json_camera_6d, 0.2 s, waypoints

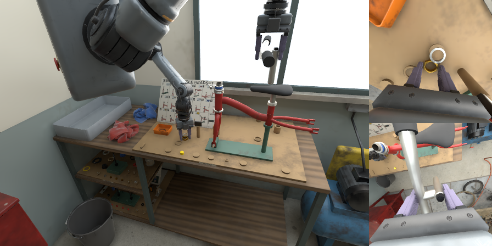R 282 -226 673, 6 86 50, 94 11 -31, 61. L 4 83 1184, 5 86 50, 98 -15 16, 40. Base. Camera 698, -6 -86 -50
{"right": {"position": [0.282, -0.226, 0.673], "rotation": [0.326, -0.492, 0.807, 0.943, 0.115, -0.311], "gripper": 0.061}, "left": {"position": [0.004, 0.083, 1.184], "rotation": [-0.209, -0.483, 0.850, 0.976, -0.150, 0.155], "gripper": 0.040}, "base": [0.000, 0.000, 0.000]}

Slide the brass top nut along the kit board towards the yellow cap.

{"right": {"position": [0.282, -0.228, 0.673], "rotation": [0.328, -0.492, 0.807, 0.943, 0.121, -0.310], "gripper": 0.051}, "left": {"position": [0.004, 0.086, 1.179], "rotation": [-0.199, -0.484, 0.852, 0.978, -0.147, 0.145], "gripper": 0.000}, "base": [0.000, 0.000, 0.000]}
